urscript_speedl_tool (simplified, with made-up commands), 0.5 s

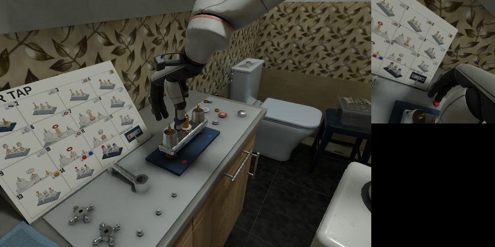R -53 309 542, -1 100 0, -61 -1 79, 61, tips 21 26 177, 34 107 178, 9 108 178, -14 57 93, -30 55 84. Base. Camera 453, -1 52 86, 100 2 0

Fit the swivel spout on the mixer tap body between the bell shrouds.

speedl(in_tool([0.077, -0.013, 0.005, 0.00, 0.00, 0.72]), a=5)
rq_move(152)
set_thumb([0.000, 0.002, 0.000])
set_index([0.000, -0.003, -0.001])
set_middle([0.000, -0.007, -0.001])
set_ring([-0.001, 0.000, 0.000])
set_little([0.000, 0.000, 0.000])
set_base([0.000, 0.000, 0.000])
